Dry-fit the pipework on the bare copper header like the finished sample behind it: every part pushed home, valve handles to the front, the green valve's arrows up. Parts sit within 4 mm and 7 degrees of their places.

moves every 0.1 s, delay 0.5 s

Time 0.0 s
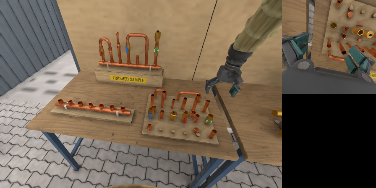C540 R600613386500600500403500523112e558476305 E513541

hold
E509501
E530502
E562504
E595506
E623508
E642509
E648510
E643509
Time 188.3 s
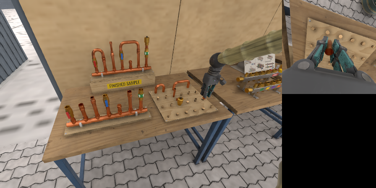C537 R601629426500600500403501474018e623506327 E486537

R448482495e473485503
R448482495e473486503
R448482495e472487503
R448483495e471488503
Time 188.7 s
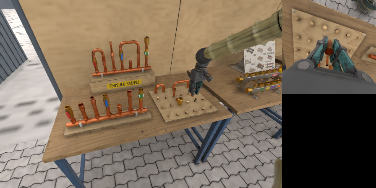C537 R579622424500600500403500474018e612498329 E486537

R448483494e471489503
R448483495e471489503
R448483495e470490503
R448483495e469491503
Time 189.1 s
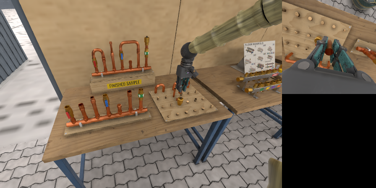C537 R557614422500600500403500474018e599491330 E486537

R448483495e469492502
R448482495e469493502
R450483495e470494502
R453485496e471495502
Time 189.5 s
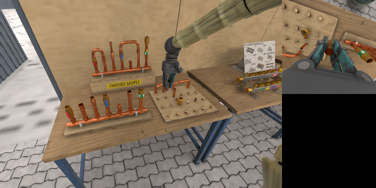C537 R534607421500600500403500474018e586486332 E486537

R461491496e475498503
R472497497e482500503
R484501499e490501503
Re496501502
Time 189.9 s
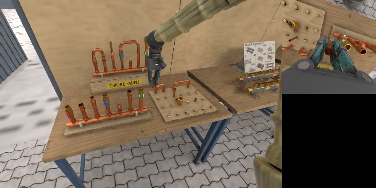C537 R512600419500600500403500474018e572482332 E486537

hold
R500500499
R500500499
hold
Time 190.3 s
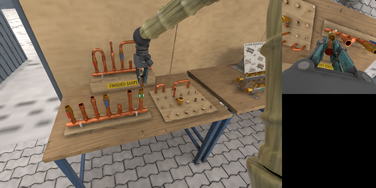C537 R497597417500600500403500474018e561480333 E486537

hold
R500502495
R500505491
R500508492
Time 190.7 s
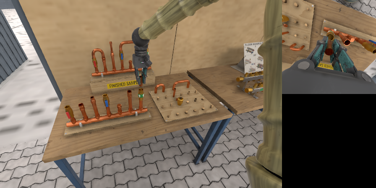C537 R496597417500600500403500474018e560480334 E486537

R500509495
R500510497
R500509499
R500509500
R499510500
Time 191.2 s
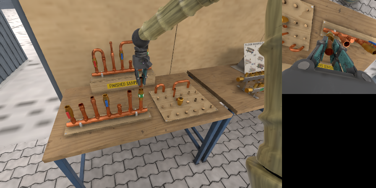C537 R496598416500600500403500474018e560480333 E486537

R499511500
R500510500
R500506500e501504504
Re502503503
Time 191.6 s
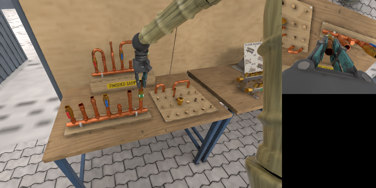C537 R496603414500600500403500474018e559480334 E486537

hold
hold
R500500500
hold
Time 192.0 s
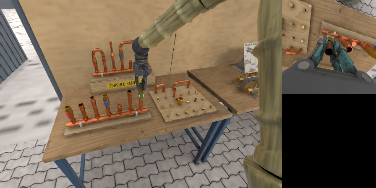C537 R496607414500600500403500474018e558482336 E486537

hold
hold
R499500500500500500517
hold
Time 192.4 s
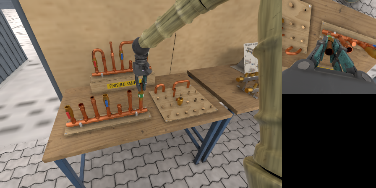C537 R496607414500600500403500474018e559482336 E486537

hold
hold
hold
R500497499
